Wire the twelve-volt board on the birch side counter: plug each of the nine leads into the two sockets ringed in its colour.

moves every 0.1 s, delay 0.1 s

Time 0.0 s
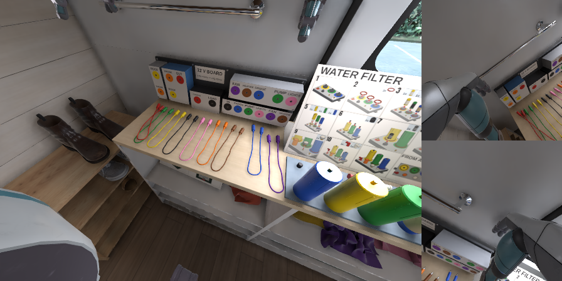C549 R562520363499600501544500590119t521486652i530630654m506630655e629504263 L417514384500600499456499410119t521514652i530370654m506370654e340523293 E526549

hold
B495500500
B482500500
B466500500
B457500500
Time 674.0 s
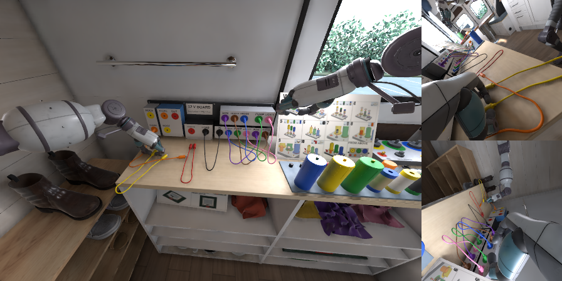C535 R571550361506577564400500509014t524534633i526582636m509554593e667527245 L432616381503599516401501515002t525457631i527425632m509446582e353546283 E500535

Lt501493498i501506499m500499497
Li501506499
Lt500494498i501507498
L500501500500500500500t500493498
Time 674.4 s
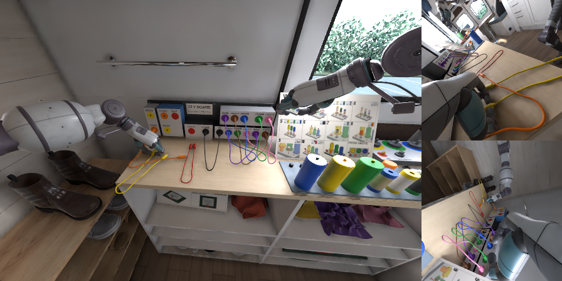C535 R571550361506577564400500509014t524534633i526582636m509554593e667527245 L432616381503599516401501515000t525456631i527426633m509445579e353546283 E500535

Li501508498
hold
Lt501492497
hold
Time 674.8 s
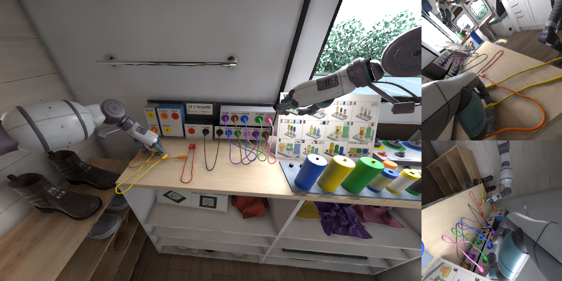C535 R571550361506577564400500509014t524534633i526582636m509554593e667527245 L432616381503599516401501515000t525456632i527426634m509445579e353546283 E500535

Lt500493498
L500504501t500494498i501507498
L500506501503500500500t501495498i501506498
L499506500509500499500t501495498
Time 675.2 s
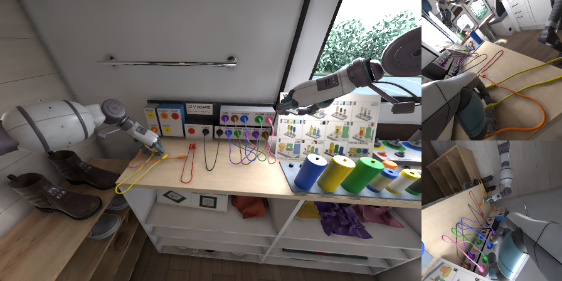C535 R571550361506577564400500509014t524534633i526582636m509554593e667527245 L432616381503598517401501515000t524456632i527427634m509445579e353546283 E500535

L499505500515500498500i501505499
L499505499518500497500t500495499
L499505500519500497500
L499505500519500497500e484504474
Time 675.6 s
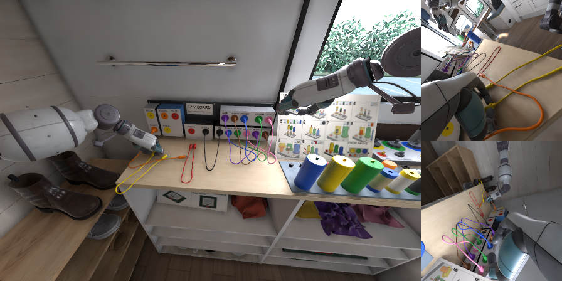C535 R571550361506577564400500509014t524534633i526582636m509554593e667527245 L432615381506593536401501515000t524456632i527427633m509445579e348547277 E500535

L499506500519500497500
L499506500519500498500
L499506500518500498500i500504499
L499506500518500497500
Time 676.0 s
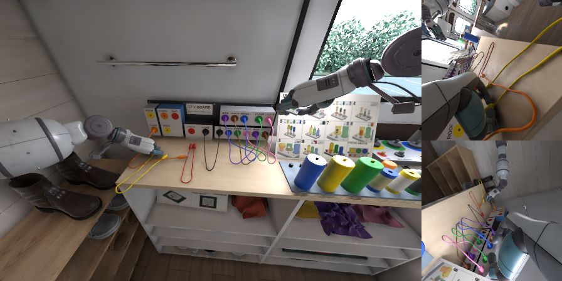C535 R571550361506577564400500509014t524534633i526582636m509554593e667527245 L432615382510579561401500515001t524457633i527427633m509445579e341550264 E500535

L499506501516500497500t501495498
L499505501510500499500
hold
hold
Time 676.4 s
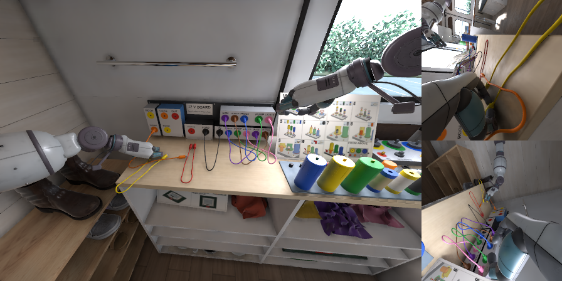C535 R571550361506577564400500509014t524534633i526582636m509554593e667527245 L432614382511569571401500515001t524457633i527427633m509445579e339552259 E500535

hold
L500500501t501493497i501505499
L500494502t502487494i502511496m500500501
L503487507498500500500t503482492i503515493
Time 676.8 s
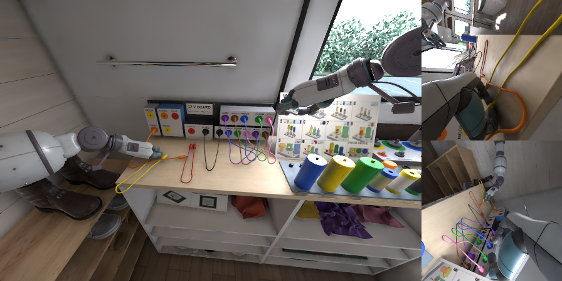C535 R571550361506577564400500509014t524534633i526582636m509554593e667527245 L432613382511569571401500515000t524456633i527427634m509445579e339552259 E500535

L508481512494499501500t502486494i502512494m500499500e507489517
L514480520489498502500t501490496i501510496m500499499e515485532
L518482528486497502500t502492496i501508496e522485542
L517486534484496502500t502490495i502510495e529488549
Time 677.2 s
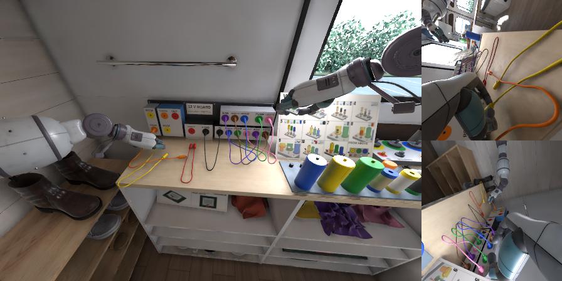C535 R571550361506577564400501509014t524534633i526582636m509554593e667527245 L436607388509576564401500514000t523456633i527427635m509444579e342549266 E500535

L513490536484496502500t502491496m500500499e531490547
L508493532486497502500t502490495e529491540
L505496526489498502500t502488494i502512494
L503498517493498501500t502486493i502513493
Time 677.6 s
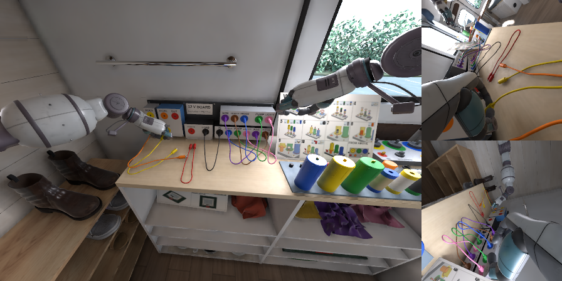C535 R571550361506577564400501509014t524534633i526582636m509554593e667527245 L441604401504589545400500509000t524456633i527427635m509444578e356544287 E500535

L501499511496499501500t503485492i503515492
L500500505t503486493i503513493
L500499502500500500500t502490495i502510495
L500500500t502493497i501507497
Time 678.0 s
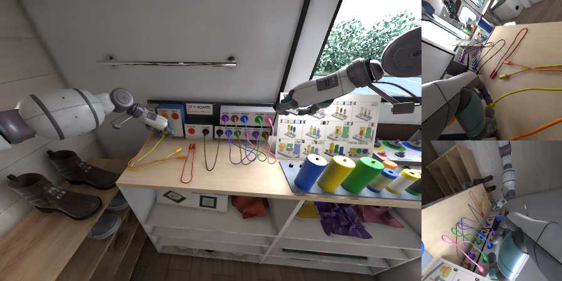C535 R571550361506577564400501509014t524534633i526582636m509554593e667527245 L441604404503591542400500508000t523455632i528427635m509444578e360544290 E500535

hold
hold
hold
L500500503498499500500
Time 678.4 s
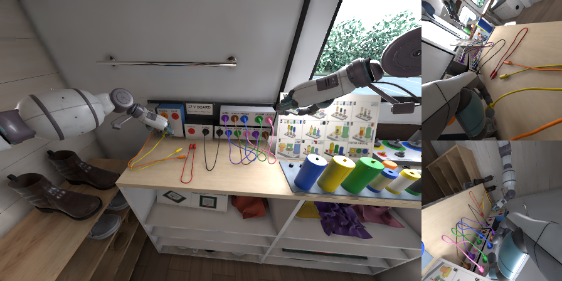C535 R571550361506577564400500509014t524534633i526582636m509554593e667527245 L441604404503591542400500508000t524456633i527427635m509444578e359544290 E500535

L500499506496498500500
L501499508495498501500
L500499509495498501500
L501500507
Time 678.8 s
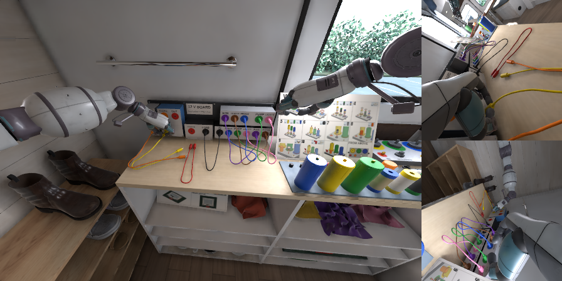C535 R571550361506577564400501509014t524534633i526582636m509554593e667527245 L441604407502593536400500506000t524456633i527427635m509444578e363543294 E500535

L500500506
L500500505499500500500
L500500505
L501500503500500500500
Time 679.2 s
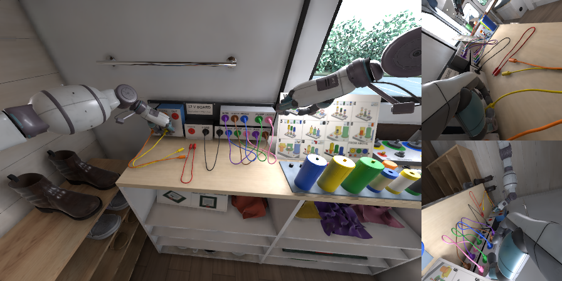C535 R571550361506577564400501509014t524534633i526582636m509554593e667527245 L441604409502594535400500505000t524456633i527427635m509444578e365543296 E500535

hold
Lt502492496i501508496m500500501
hold
hold
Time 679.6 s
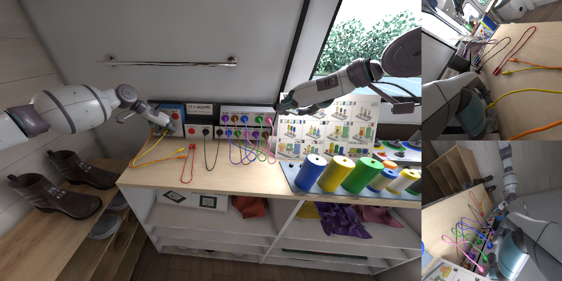C535 R571550361506577564400500509014t524534633i526582636m509554593e667527245 L441604409502594535400500505000t524456633i527427635m509444579e365544296 E500535

L500500501t502489495i502511494
Lt503483492i503516491
L499500503t503480489i503519489
L499500504t503481490
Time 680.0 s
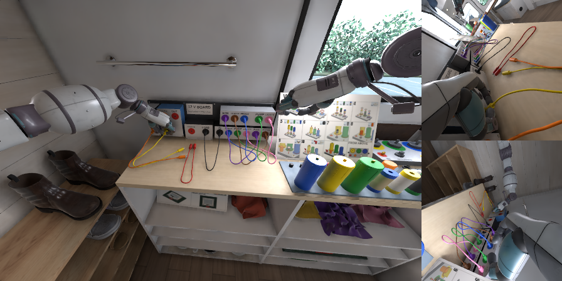C535 R571550361506577564400500509014t524534633i526582636m509554593e667527245 L441604409502594535400500505000t524455633i529427635m509444579e365544296 E500535

Lt503485493i501515492m500500498
L501500502t503484492i500516491m500500499
Lt503481490i500518489
Lt504478488i502521487
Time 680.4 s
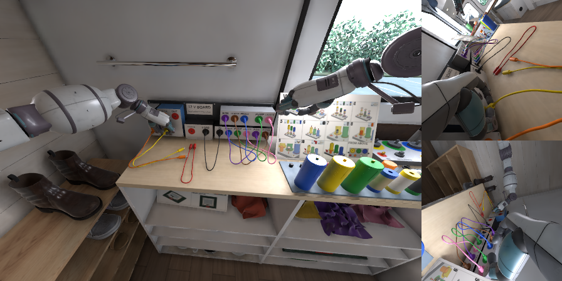C535 R571550361506577564400500509014t524534633i526582636m509554593e667527245 L441603410502594535400500505000t524455632i530428635m509444578e366544297 E500535

Lt504476486i501523485
Lt505473484i503525483m500500501
hold
hold
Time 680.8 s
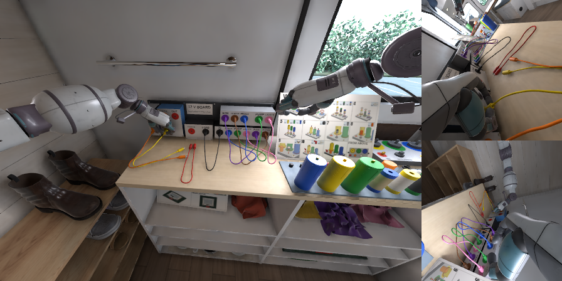C535 R571550361506577564400500509014t524534633i526582636m509554593e667527245 L441604410502594535400500506000t523455632i528427635m509444578e366544297 E500535

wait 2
L500500504
hold
L500499504
hold
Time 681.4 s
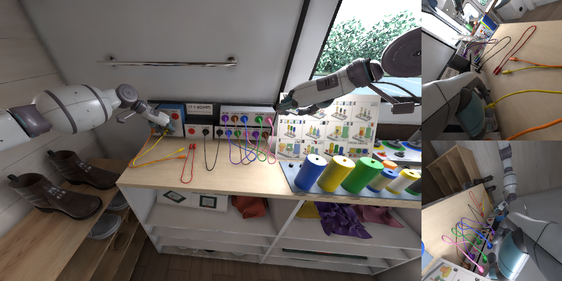C535 R571550361506577564400500509014t524534633i526582636m509554593e667527245 L441604410502594535400500506000t523455632i527427635m509444579e366544297 E500535

hold
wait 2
L500500504
L500500505e503496503
L500499507
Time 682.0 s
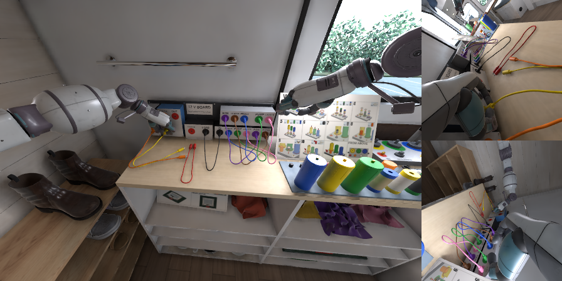C535 R571550361506577564400500509014t524534633i526582636m509554593e667527245 L441604410502594535400500506000t523455632i527427635m509444579e366544297 E500535

hold
hold
hold
L500499507
L500499509
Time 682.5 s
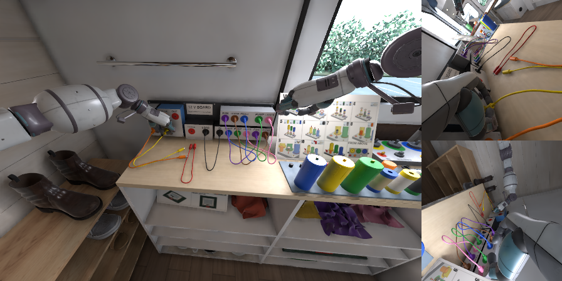C535 R571550361506577564400500509014t524534633i526582636m509554593e667527245 L441604411502594535400500506000t523455632i527427635m509444579e366543297 E500535

L500499510
L501499509
L500499507
hold
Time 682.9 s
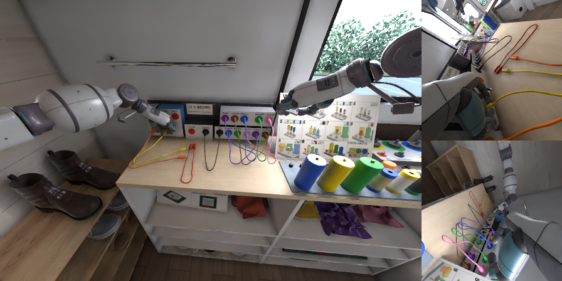C535 R571550361506577564400500509014t524534633i526582636m509554593e667527245 L441604412502594535400500506000t524454632i527427636m509444578e367543298 E500535

L499499505
L499499504
L499499503
hold
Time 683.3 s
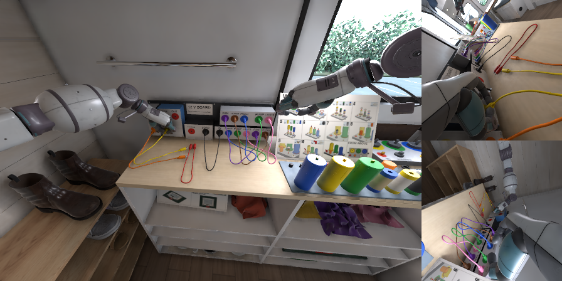C535 R571550361506577564400500509014t524534633i526582636m509554593e667527245 L441604412502593535400500506000t524454632i527427636m509444578e367543298 E500535

hold
L500499502
L500499501t504480489i504521487
Lt501493497i501508497
Lt500501500i501500500
Li500499500
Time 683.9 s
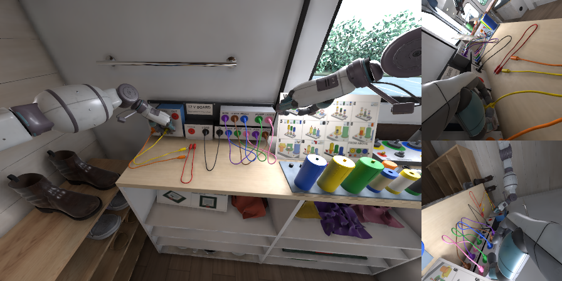C535 R571550361506577564400500509014t524534633i526582636m509554593e667527245 L441604411502594535400500506000t523455632i527427636m509444578e367543297 E500535

Lt500501500
Li499500499
Lt500503499i500498499
Lt500505499i500496499
hold
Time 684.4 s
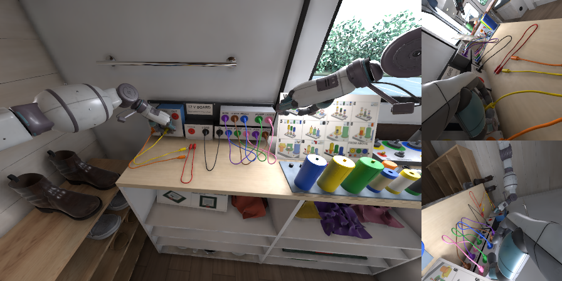C535 R571550361506577564400500509014t524534633i526582636m509554593e667527245 L441603412502593535400500506005t523459632i527423635m509444579e367543298 E500535

Lt500501500
L499500500
L499500497i500501501
L499500494
hold
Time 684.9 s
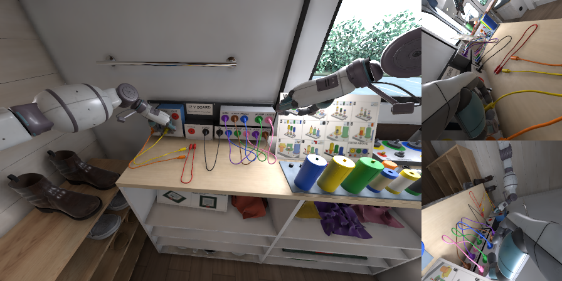C535 R571551361506577564400500509014t524534633i526582636m509554593e667527245 L441603411502593535400500506007t523460632i527421635m509444579e366543297 E500535

Lt501501501m500501506
Li500500499m500502509
Lt501498501i500505499m500502513
Lt500496501i500506500
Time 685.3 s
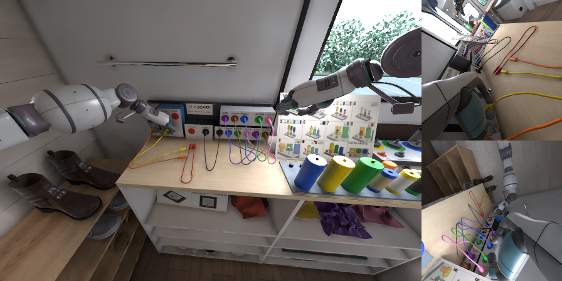C535 R571551361506577564400500509014t524534633i526582636m509554593e667527245 L441603410502594535400500505006t524461633i527422636m509445586e365543296 E500535

Li500505500
Lt500496500i500499499
Lt500501500i500502499
Lt501491495i502512494m500500498
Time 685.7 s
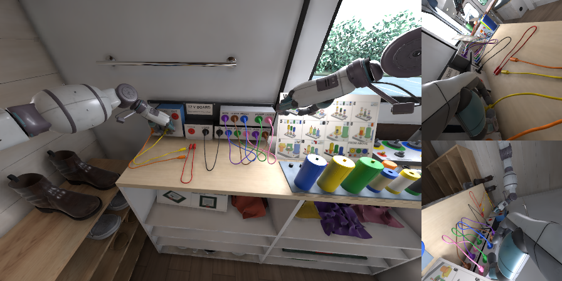C535 R571550361506577564400500509014t524534633i526582636m509554593e667527245 L441603410502594535400500505001t524457634i527425636m509446593e365543296 E500535

Lt503482489i505522488m500501496
Lt504474484i506528482
Lm500500496
Lt504474484i506528481m500500496
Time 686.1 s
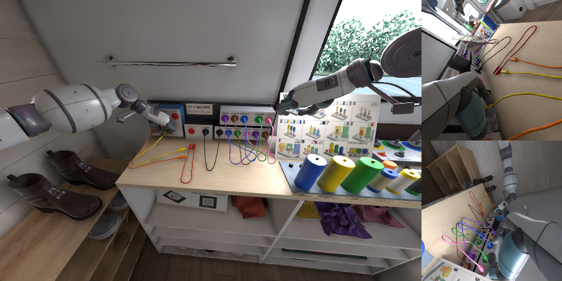C535 R571551361506577564400500509014t524534633i526582636m509554593e667527245 L441603410502594535400500506000t524456632i527427636m509447589e365543296 E500535

Lm500500496
Lm500500496
Lm500500496
L499500500
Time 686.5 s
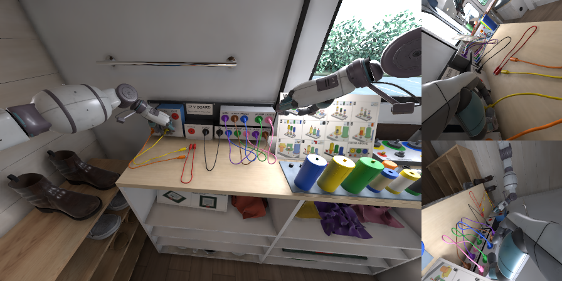C535 R571551361506577564400500509014t524534633i526582636m509554593e667527245 L441603410502594535400500505000t524455632i527427636m509447584e365543296 E500535

L499500502m500500497
L499500504
L499500505m500499498
L499500507
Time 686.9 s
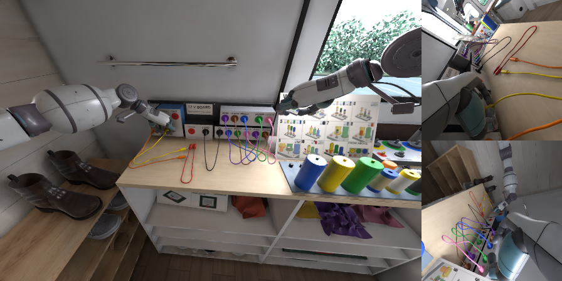C535 R571550361506577564400500509014t524534633i526582636m509554593e667527245 L441604410502594535400500506000t524455632i528427636m509446581e366544297 E500535

L499500508
L499499509t504475485m500498499
L499499510
L499499511
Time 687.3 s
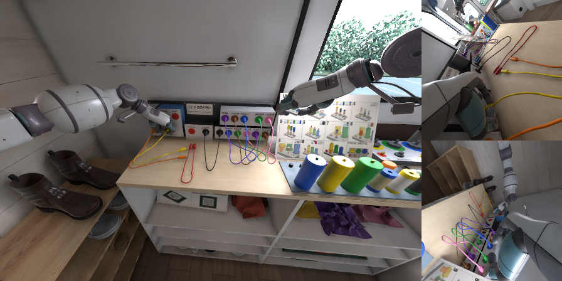C535 R571550361506577564400500509014t524534633i526582636m509554593e667527245 L441604411502594535400500506000t525455632i528427636m509445579e367544298 E500535

hold
L498499509
L498499506
hold
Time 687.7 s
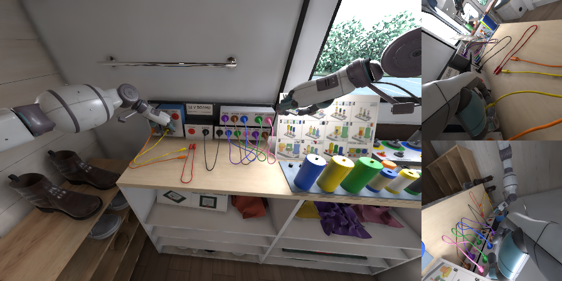C535 R571550361506577564400500509014t524534633i526582636m509554593e667527245 L441604411502594535400499506000t527455632i528427636m509444579e367544298 E500535

L498499506
hold
L498499506
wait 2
L497499508
L496498509
hold
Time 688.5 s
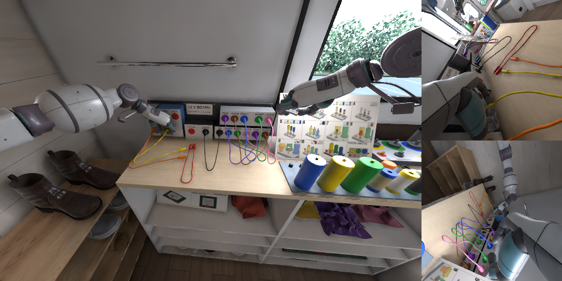C535 R571550361506577564400500509014t524534633i526582636m509554593e667527245 L441604411502594535400499506000t527455632i528427636m509444579e367544298 E500535

hold
L496498507
L496498505e501495502
hold
hold
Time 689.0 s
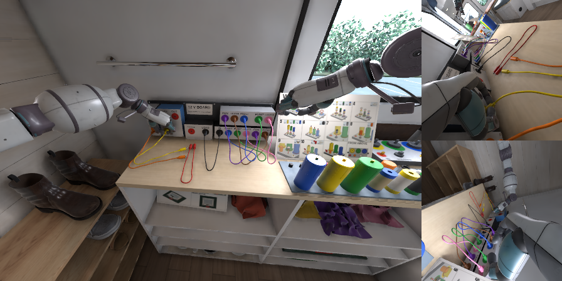C535 R571550361506577564400500509014t524534633i526582636m509554593e667527245 L441603411502594535400499506000t527455632i528427636m509444579e366543298 E500535

hold
L496499504t501487493i502516492
L496497503t501500500i500501500
L496491501t500501500i500499500
L497484499t500501500
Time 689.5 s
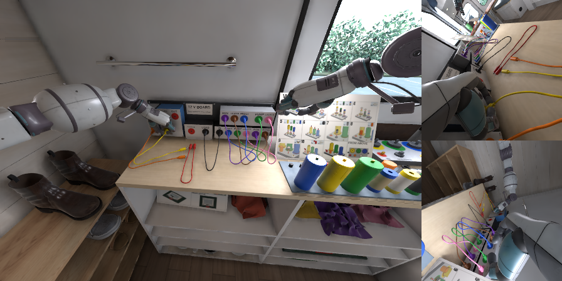C535 R571550361506577564400500509014t524534633i526582636m509554593e667527245 L441603411502594535400500506000t527455632i528425637m509444579e366542297 E500535

L498479496t499502500i500501499
L499476494t500502500i500500499
L500479495t499506500i499496499m500501505
L500486497t498509501i498493499m500502509e498491498
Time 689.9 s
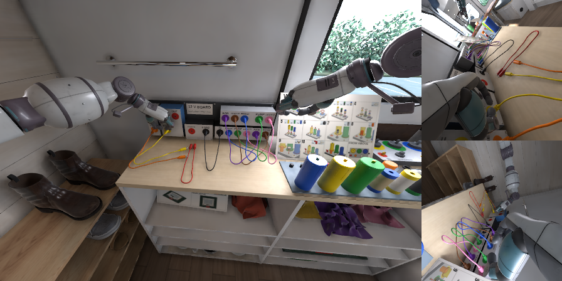C535 R571550361506577564400500509014t524534633i526582636m509554593e667527245 L440595410502594535400500505001t527456632i528425636m509444579e365540296 E500535

L500495498m500502509
L500498500i499496500m500500507
Lm500500505
Lt499501500m500500504
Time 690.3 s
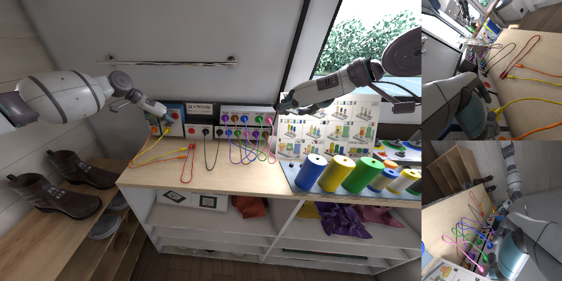C535 R571550361506577564400500509014t524534633i526582636m509554593e667527245 L440591409502594535400500505012t525465633i526418635m509446589e364537295 E500535

hold
hold
R491505503500502500500 L495495495501500500500
R481510505499504500500 L489489490502500500500
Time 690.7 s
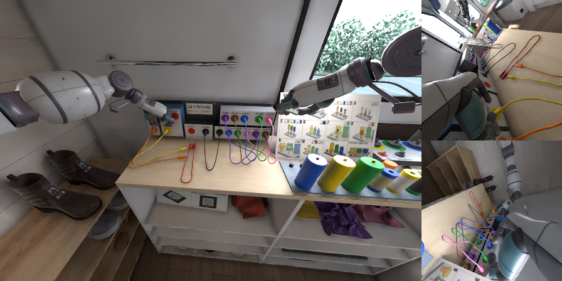C535 R570551361507577564401500510014t524534633i526582636m509554593e666527246 L440591408502594535400500505013t524465633i526418635m509446593e363537294 E500535

R470515507498507500500 L479480483504501500500
R464517509498508500500 L471475478506501499500
R458521511498510500500e482487537 L467469474507501499500e470493463
R454523513498511500500 L465467472506501499500e471491461
